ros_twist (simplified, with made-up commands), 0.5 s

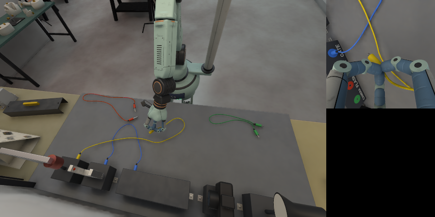R 398 -51 75, 42 -21 -88, -51 75 -42, 0, tips 0 -6 130, 9 3 134, -9 3 134. Base. Camera 683 114 753, -51 -18 -84, -18 98 -9

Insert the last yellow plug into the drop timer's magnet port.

twist: {linear: {x: 0.092, y: 0.016, z: -0.013}, angular: {x: -0.02, y: -0.14, z: 0.56}}
gripper: {position: 0.011}
thumb: {thumb_x: 0.000, thumb_y: 0.000, thumb_z: 0.000}
index: {index_x: 0.000, index_y: 0.000, index_z: 0.000}
middle: {middle_x: 0.000, middle_y: 0.000, middle_z: 0.000}
cmd_vel: {linear: {x: 0.000, y: 0.000}, angular: {z: 0.000}}
